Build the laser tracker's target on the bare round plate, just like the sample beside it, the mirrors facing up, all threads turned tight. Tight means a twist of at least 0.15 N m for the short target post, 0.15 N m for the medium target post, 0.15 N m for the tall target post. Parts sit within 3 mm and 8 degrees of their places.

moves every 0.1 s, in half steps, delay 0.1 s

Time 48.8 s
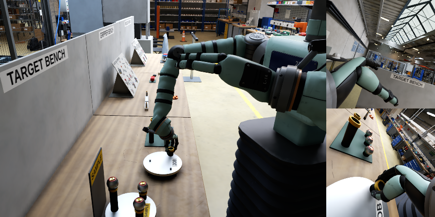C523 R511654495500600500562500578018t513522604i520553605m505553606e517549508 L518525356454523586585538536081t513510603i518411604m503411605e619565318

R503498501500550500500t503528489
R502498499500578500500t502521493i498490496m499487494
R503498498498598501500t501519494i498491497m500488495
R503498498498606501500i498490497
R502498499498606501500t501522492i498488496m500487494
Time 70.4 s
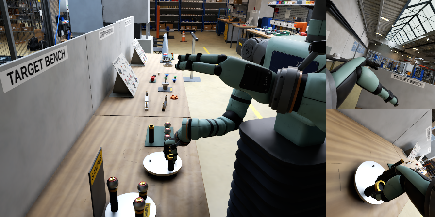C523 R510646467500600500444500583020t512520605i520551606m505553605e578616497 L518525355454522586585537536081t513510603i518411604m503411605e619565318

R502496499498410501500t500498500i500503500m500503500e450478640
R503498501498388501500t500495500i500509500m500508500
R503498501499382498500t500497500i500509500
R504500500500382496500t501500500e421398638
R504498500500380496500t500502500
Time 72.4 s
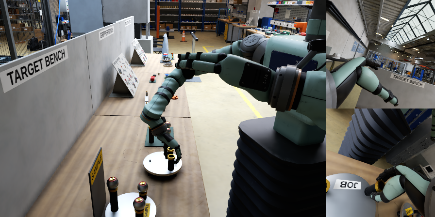C523 R511646467500600499578499438033t512517605i520562606m505562605e527569529 L518525356454523586585538536081t513510603i518411604m503411605e619565318

R501496502503382501500
R501494502503384501500
R502496503502384503500
R500498504502382503500
R499496503502396503500t500507500i500493500m500495500
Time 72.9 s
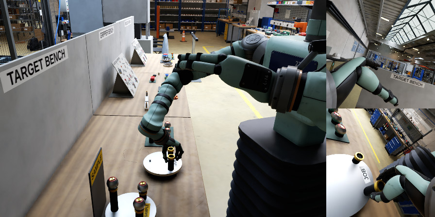C523 R511646467501600499590500543033t512517605i520562606m505562605e522569509 L518525355454523586585538536081t513510603i518411604m503411605e619565318

R498496501502420503500
R498498501501450502500t500507500i500493500m500495500
R499498503501478502500t500501500i500493500m500495500
R502498504t500500499i500493499m500495500
Ri500498499m500495500
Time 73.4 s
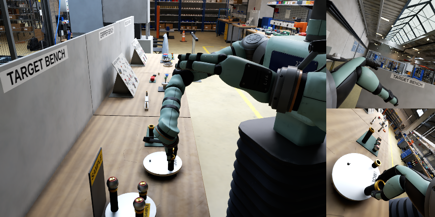C523 R510646467500600500536500593022t513521605i520554606m505556605e522569506 L518525355454523586585538536081t513510603i518411604m503411605e619565318

Rt500504499i499497499m500499500
R501498502500514500500t501511498i499495499m500498499
R501498502500538500500t501517496i498492498m500496497
R503496501500566500500t502515497
R503496501500594500500t502513497
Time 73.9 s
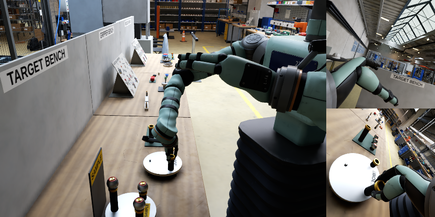C523 R510646467500600500548500588019t512522605i521552606m506554605e522569506 L518525356454523586585538536081t513510603i518411604m503411605e619565318

R504498503500612500500t502513496m499495498
R504498503498616501500t502514496i498491497m499494498e503498546
R503496501498616501500t502515496i498490497m499493498
R503496501497616499500t503517495i498489496m500492497
R503498501497616499500
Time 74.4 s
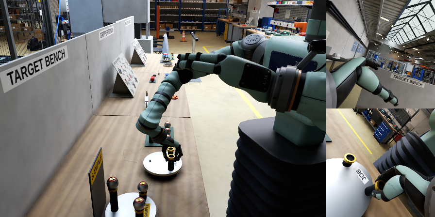C523 R511646467500600501600500504018t512523604i520552606m505554605e523568516 L518525356454523586585538536081t513510603i518411604m503411605e619565318

R502498499500616500500t502517495m500493497e530498586
R500496500500616500500
R500498500498616501500e533482580
R500498500498602501500
R498496501499582503500
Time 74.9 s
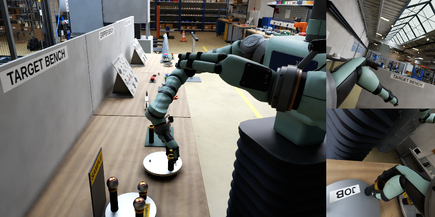C523 R511646467501600501546501411018t512523604i520552606m505554605e531567539 L518525356454523586585538536081t513510603i518411604m503411605e619565318

R498498501499568503500e500464521
R499498503499562503500e498468513
R503496501498562501500e523512526
R503498501498564501500e556564540
R501498502500566500500e569586533
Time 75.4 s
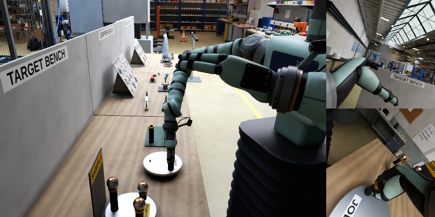C523 R511646467501600501479501402018t512522604i520552606m505553605e534562547 L518525355454523586585538536081t513510603i518411604m503411605e619565318

R501498502501578502500
R499498503502598504500
R499498503502612504500
R499496503502618504500
R497496504502618504500
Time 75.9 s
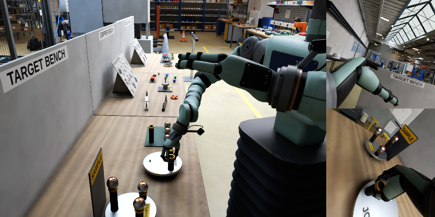C523 R510646467502600500419501441018t512522604i520552606m505554605e553588548 L518525356454523586585538536081t513510603i518411604m503411605e619565318

R497496504504618503500e567606381
R500496504504618503500
R500496504505618502500i499491497m500495498e569570336
R502496503504606500500t501510498i499495499m500497499
R504496503504580500500t500501500i499500500m499500500
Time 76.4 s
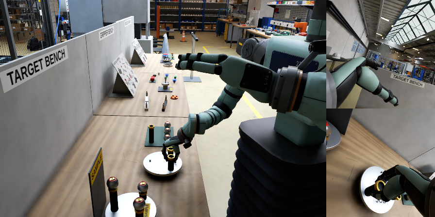C523 R510646467501600498419502558018t512521605i520551605m505552604e572614515 L518525355454523586585538536081t513510603i518411604m503411605e619565318

R504496503504540500500t501499500i499501500m500501500
R504496503503488501500t501499500i500502500m500501500e491498516
R501496502501444502500t501498500i500502500m500502500
R501496502501408502500t500498500i500503500m500503500e443472641
R501496502500388500500t500495500i500508500m500506500
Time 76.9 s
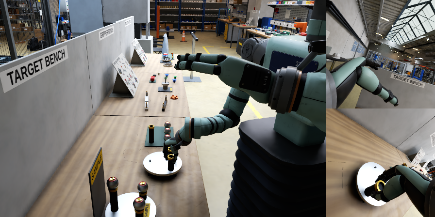C523 R510646467500600500430500571022t513519605i520553606m505555605e575615507 L518525355454523586585538536081t513510603i518411604m503411605e619565318

R504498503501382497500t500495499
R503498501501380497500t500497499e420394633
R502498499498380496500t500501500
R503496501498380496500m500501500
R505494502498380496500
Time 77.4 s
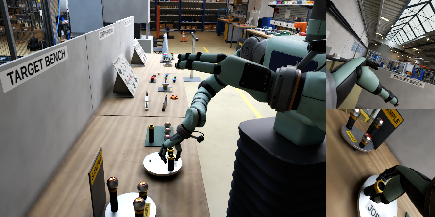C523 R510647467500600501405500470034t512515604i520561606m505561605e554593544 L518525356454523586585538536081t513510603i518411604m503411605e619566318

R505494502496392497500e432388522
R501494502497412499500
R501494502497428499500
R501496502499432498500
R497496504500436500500e452446463
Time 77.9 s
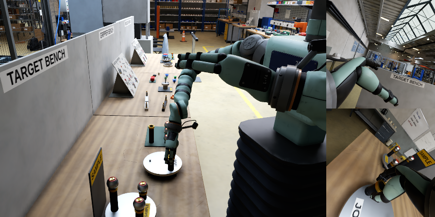C523 R511647467500600500466500406032t512517605i520561606m505561605e537566549 L518525356454523586585538536081t513510603i518411604m503411605e619565318

R495494503500440500500e490508482
R503496498499438498500
R506496499499436498500
R505496502500418500500
R503498501500396500500
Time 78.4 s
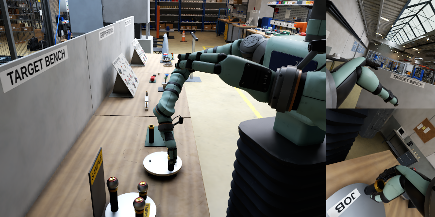C523 R510646467500600501519500402032t512517605i520561606m505561605e532564543 L518525356454523586585538536081t513510603i518411604m503411605e619565318

R502498499500386500500
R502496499500384500500
R500496500502382499500e467500404
R501498502503382501500
R502496503504384503500
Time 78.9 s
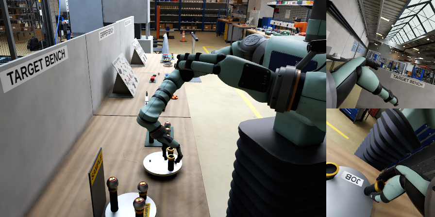C523 R511646467501600498597499476032t512517605i520561606m505561605e525569522 L518525356454523586585537536081t513510603i518411604m503411605e619565318

R502496503504382503500
R502498503502382503500e491494443
R499498503502386503500t500503500i500496500m500498501
R497498504502404503500t500506500i500494500m500496501
R499496503501430502500i500493500m500495500
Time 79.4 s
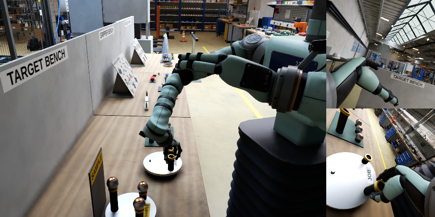C523 R511646467501600499565500576032t513517605i520561606m505561605e522568506 L518525356454523586585538536081t513510603i518411604m503411605e619565318

R501498502501462502500t500505500i500493500m500494500
Rt500500499i500493500m500494500
R502498504i500498500m500495500
Rt500502499i499497499m500499499
R501498502500502500500t501509498i499495498m500498498
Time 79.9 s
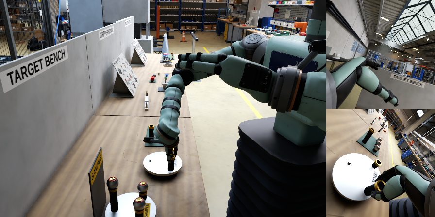C523 R510646467500600500536500593021t513520604i521553606m505554606e522569505 L518525356454523586585538536081t513510603i518411604m503411605e619565318

R501498502500522500500t501515497i499492498m500496498
R503496501500548500500t502517496i499492497m500494497
R503496501500580500500
R504498503500604500500t502512497m500495498
R504496503500614500500
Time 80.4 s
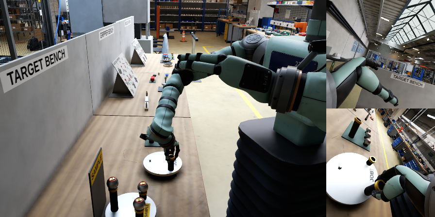C523 R510646467500600500559500581018t512523604i521552606m505554605e522568506 L518525355454523586585538536081t513510603i518411604m503411605e619565318

R503496501500616500500t502514496i498491497m500494498
R501498502498616501500t502516496m500493498
R501498502498616501500i498490497
R501496502500616500500e524496585
R500498500500616500500
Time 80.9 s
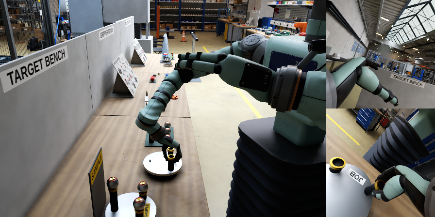C523 R511646467500600500599500484018t512523604i521553605m505554605e525569522 L518525356454523586585538536081t513510603i518411604m503411605e619565318

R500498500498616501500
R501498502498614501500e532480578
R501498502498596501500
R499498503499576503500
R498498501499564503500e496462514
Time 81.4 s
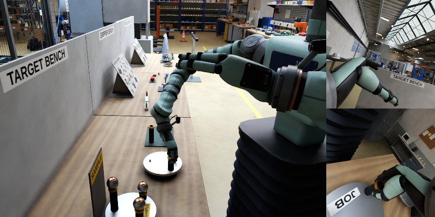C523 R511646467501600501523501403018t512523604i521553606m505554605e532565542 L518525356454523586585538536081t513510603i518411604m503411605e619566318

R501498502498560501500e503480514
R504498500498562501500e535534531
R503498501500564500500e562576539
R501498502500568500500t504517495
R501498502501582502500
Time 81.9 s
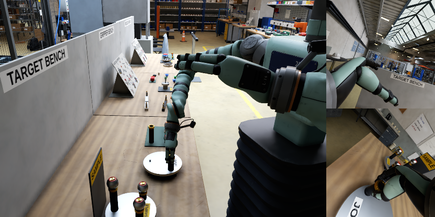C523 R511646467502600500463501407018t512522605i521552606m505553605e539568550 L518525356454523586585537536081t513510603i518411604m503411605e619565318

R501498502502602504500
R498498501502616504500
R498498501502618504500
R499498503502618504500
R499496503502618504500
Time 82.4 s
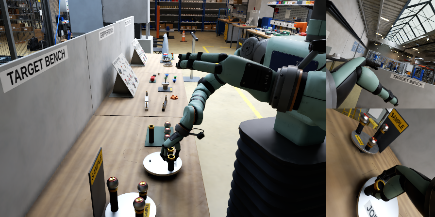C523 R510647467502600499402502478018t514522605i521552606m505553605e557596543 L518525356454523586585538536081t513510603i518411604m503411605e619565318

R499496503504618503500
R499496503504618500500t502516496i497492498m500495498e570562329
R501496502504600500500t501508498i499497499m500498499
R503498501504572500500t501501500i500501500m500501500
R503498501503526501500t501499500i501502500m500501500
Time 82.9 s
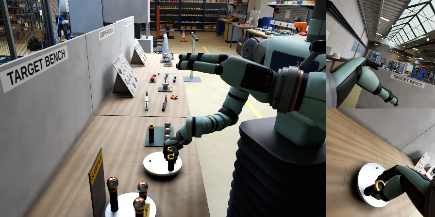C523 R510647467501600499434501576019t513521605i520551606m505552605e576616504 L518525355454522586585538536081t513510603i518411604m503411605e619565318

R501496502501474502500t501499500m500502500e487500542
R499496503501430502500t501498500i500502500m500502500
R499496503500400500500t501496500i500504500m500504500e437464654
R503496501500384500500t500494500i500509500m500507500
R503498501499380498500i499507500
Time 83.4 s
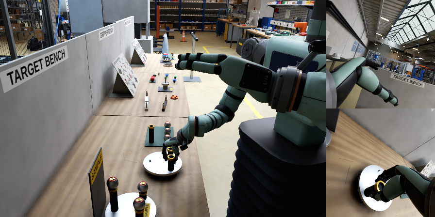C523 R510646467499600500414499551025t514518605i521555606m505556605e570613519 L518525356454523586585538536081t513510603i518411604m503411605e619565318

R503498501500380496500t499499500
R504496500498382496500t499502500e431384598
R504496500498380496500
R504496500498380496500
R501494502496396497500t500501500
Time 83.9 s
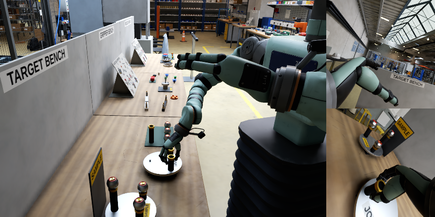C523 R510647467500600502417501444034t513516605i520562606m505562605e550585549 L518525356454523586585538536081t513510603i518411604m503411605e619565318

R499492503496420500500
R501494502497432499500
R501496502499434498500
R496496502500438500500e461460467
R498494501500440500500e498518488
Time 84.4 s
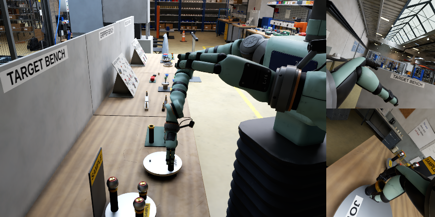C523 R511647467500600500482500402033t513516605i520562606m505562605e533561546 L518525356454523586585538536081t513510603i518411604m503411605e619565318

R504494500499438498500
R504496500499432498500
R504496500499410498500
R503496501500392500500
R502498499500384500500
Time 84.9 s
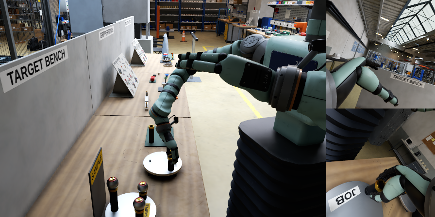C523 R511647467500600500548500412033t513516605i520562606m505562605e531567539 L518525356454523586585538536081t513510603i518411604m503411605e619565318

R501498497502382499500e464506401
R502496499503382501500
R501496502501382502500
R502498503502382503500e483496420
R502496503502384503500
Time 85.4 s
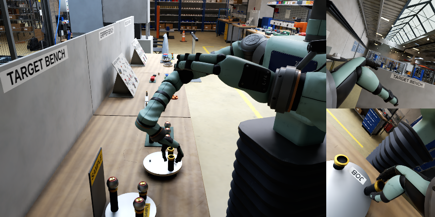C523 R511647467501600499600499493033t513516605i520562606m505562605e524570516 L518525356454523586585537536081t513510603i518411604m503411605e619565318

R499496503504384503500
R499498503504390503500t500505500i500495500m500496500
R499498503502412503500t500506500i500493500m500495500
R499496503502438503500t500506500m500495500
R499496503501470502500t500506500i500493500m500495500
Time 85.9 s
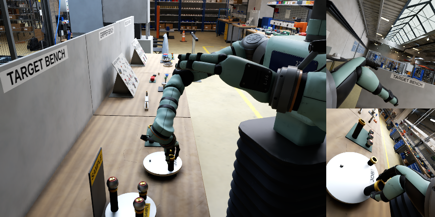C523 R511647467501600500548500587027t513520605i520558606m505559605e522569506 L518525355454523586585538536081t513510603i518411604m503411605e619565318

R501498502t500501499i500493499m500495500
Ri500493499m500495500
Rt500505499i499497499m500499500
R501498502500506500500t500514497i498494498m500497498
R501498502500528500500t502525492i498490496m500492496
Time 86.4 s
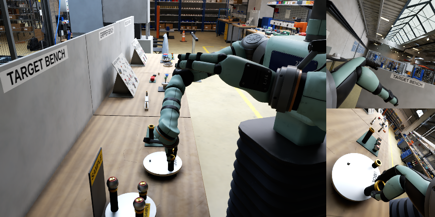C523 R510647467500600500536500593021t513520605i521552606m505554606e522569505 L518525356454523586585538536081t513510603i518411604m503411605e619565318

R503498501500556500500t503534485i497484493m499486493
R503498501500586500500t504534485
R504496503498606501500t505532486i497484494
R504496503498612501500i497483493
R504496503500614500500
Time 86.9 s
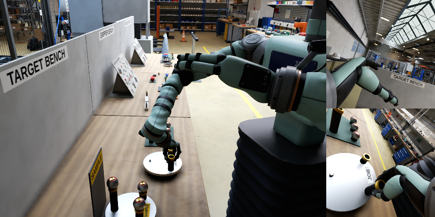C523 R510647467500600500584500554017t512524604i520552605m505554605e522569508 L518525356454523586585537536081t513510603i518411604m503411605e619565318

R503496501500614500500e510498568
R503496501500612500500
R503496501498612501500
R502498499499614503500
R500498500499614503500e535488584
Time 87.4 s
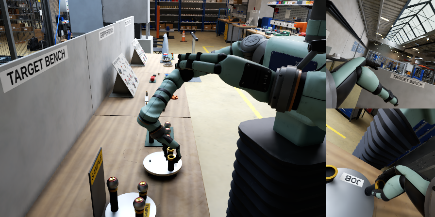C523 R511647467501600501591500459017t513524604i520552605m505554605e527569528 L518525356454523586585538536081t513510603i518411604m503411605e619565318

R500496500498608501500
R498496501498596501500
R498498501501584502500e502458529
R499498503501576502500e494458515
R503498501498566501500e518502524
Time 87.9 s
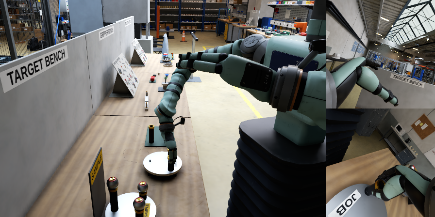C523 R511647467501600501506501400017t514524604i520553605m505554605e532563544 L518525356454523586585538536081t513510603i518411604m503411605e619565318

R502498499498562501500e553560537
R501496502501564502500
R501498502501578502500
R500498500501598502500
R498498501502612504500
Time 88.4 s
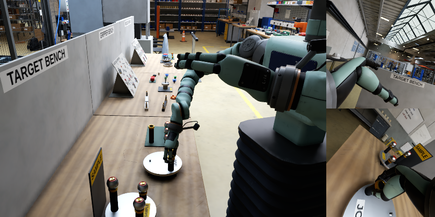C523 R511647467502600500443501418017t514524604i520552605m505554605e545575551 L518525356454523586585538536081t513510603i518411604m503411605e619565318

R496498502504616503500
R497496504504598503500t502531486
R498496505504572503500
R498496505503558501500
R499496507503556501500t508531486m500485493
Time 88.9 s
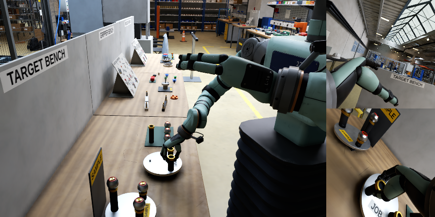C523 R511647466501600499400501492016t510524604i521552605m505554605e561602538 L518525355454522586585538536081t513510603i518411604m503411605e619565318

R499496507503556501500
R499496507503554501500t512531486
R499496507503554501500
R500494509502556499500t515531486i496486494e531524419
R502494508502556499500e521516422
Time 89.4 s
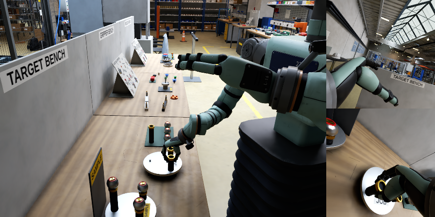C523 R510647466500600499410500543015t505525603i521550605m507555605e572613518 L518525355454523586585538536081t513510603i518411604m503411605e619565318

R501494506502554499500t518532486m497484493e519510419
R502496508502538499500
R503494505502516499500t520532485
hold
Rt520532485i496483493m499486493
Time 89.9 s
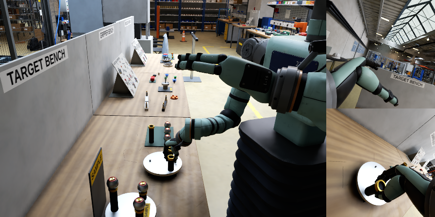C523 R510647467500600499436500577015t504525603i521551605m505553605e576616503 L518525355454522586585538536081t513510603i518411604m503411605e619565318

Rt515530488i497484494m500489495
Rt508514496i498492497m500496498
Rt498500500i500499500m501501501
R497496499t498499500i499501500m500502501
Rt499498500i499501500m500503501
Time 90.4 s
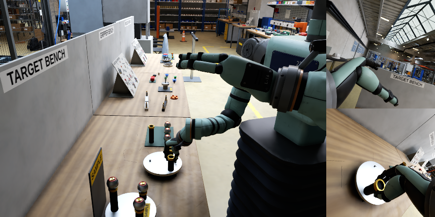C523 R511647467500600500436500577016t506524604i521553606m505551604e577616503 L518525356454523586585538536081t513510603i518411604m503411605e619565318

Rt501499500i500502500m500503500
Rt501497499i500504499m500505499
Rt505493500i500509500m500509500
Rt508493500
Rt506496501m500505501
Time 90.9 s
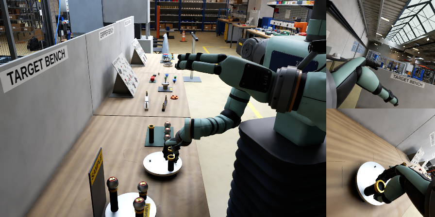C523 R510647467500600500436500577026t506519603i521557605m505558604e576616503 L518525356454523586585538536081t513510603i518411604m503411605e619565318

R501496502t504500501i499501500
R501482502t501499500i499502499m500502500
R502460504t501499500i500502500
R498452513500498500500
R493454524500492500500
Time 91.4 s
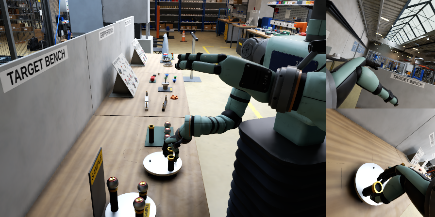C523 R510643467500600500436500577036t512515604i520563605m505564605e577616501 L518525356454523586585538536081t513510603i518411604m503411605e619565318

R483460553500474500500e480496563
R472466582500454500500e467484630
R467470601500440500500e462458672
R465472606500434500500e466426690
R466476608500434500500
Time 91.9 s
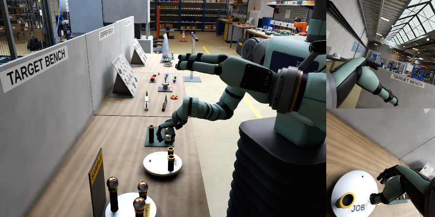C523 R505633480500600500419500558038t513514604i520564606m505564605e572612525 L518525355454522586585538536081t513510603i518411604m503411605e619565318

R468480607499432498500
R467480605497432499500
R464482604497432499500
R464488604497434499500
R465492602498438501500
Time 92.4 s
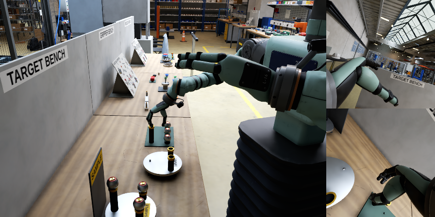C523 R495628512501600501400502491038t513514604i520564606m505564605e571581566 L518525356454523586585538536081t513510603i518411604m503411605e619565318

R470494585497456504500
R476500564497478504500
R486502537499492503500
hold
R504496503500500500500
